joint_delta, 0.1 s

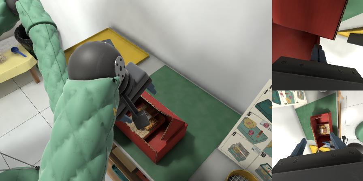R joints -2 109 37 118 108 -87 -55, 584 -472 321, 46 2 -89, -89 -4 -46, 80. L joints 115 -7 -103 108 44 -105 121, 650 -305 130, 96 9 -26, -11 99 -5, 2. Torso joints 453. Base. Camera 374 -704 750, 42 48 -77, 75 -66 -1

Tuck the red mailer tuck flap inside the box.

R438589506431588493477500 L499500502499502500500498 B500500500
